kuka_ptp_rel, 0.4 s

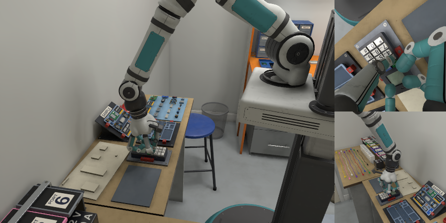R joints -26 47 104 5 43 10, 456 216 46, -25 -6 -97, 95 20 -26, 20, tips 0 0 147, 25 -9 109, 16 22 108, -16 22 109, -25 -9 108. Torso joints 749. Base. Camera 86 924 637, 35 -81 -47, -92 -40 0

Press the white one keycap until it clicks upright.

PTP_REL {A1 -0.12, A2 -1.09, A3 0.40, A4 -0.07, A5 0.70, A6 0.22}
GRIP(20.5)
